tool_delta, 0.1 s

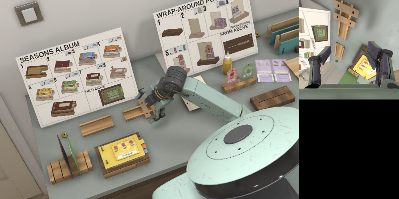R -121 1211 996, -45 86 25, 52 48 -71, 90. Base. Camera 1337, -7 76 65, 100 9 0

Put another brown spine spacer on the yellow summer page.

R513481511487509509520
